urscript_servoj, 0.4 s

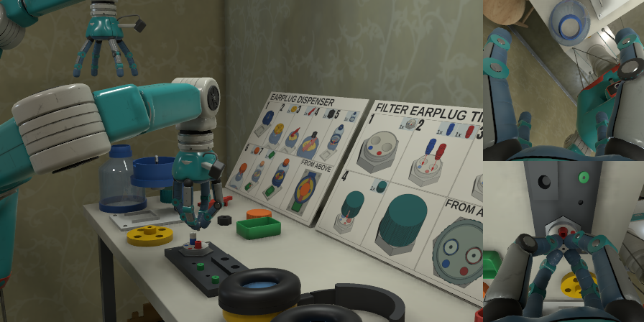R joints 116 110 -96 117 -71 92 85, 367 -457 74, 0 0 -100, -55 83 0, 7, tips 0 -11 122, 11 0 122, 0 10 122, -10 0 122. L joints 158 25 -115 50 -23 105 -40, 419 2 327, 0 0 -100, 0 -100 0, 126, tips 0 73 123, 73 0 123, 0 -73 123, -73 0 123. Torso joints 236. Base. Camera -120 -1205 341, 61 77 -18, 79 -62 -1
servoj([2.0271, 1.9260, -1.6807, 2.0504, -1.2357, 1.6085, 1.4912]) # right
rq_move(240) # right
set_thumb([0.000, -0.011, 0.122]) # right
set_index([0.011, 0.000, 0.122]) # right
set_middle([0.000, 0.010, 0.122]) # right
set_ring([-0.010, 0.000, 0.122]) # right
servoj([2.7573, 0.4397, -1.9988, 0.8794, -0.4046, 1.8336, -0.6938]) # left
rq_move(0) # left
set_thumb([0.000, 0.073, 0.123]) # left
set_index([0.073, 0.000, 0.123]) # left
set_middle([0.000, -0.073, 0.123]) # left
set_ring([-0.073, 0.000, 0.123]) # left
set_torso([0.236])
set_base([0.000, 0.000, 0.0000])

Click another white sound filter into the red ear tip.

servoj([2.0190, 1.9170, -1.6843, 2.0583, -1.2385, 1.5905, 1.5035]) # right
rq_move(255) # right
set_thumb([0.000, -0.005, 0.120]) # right
set_index([0.001, 0.000, 0.118]) # right
set_middle([0.000, 0.002, 0.118]) # right
set_ring([-0.001, 0.000, 0.117]) # right
set_base([0.000, 0.000, -0.0001])
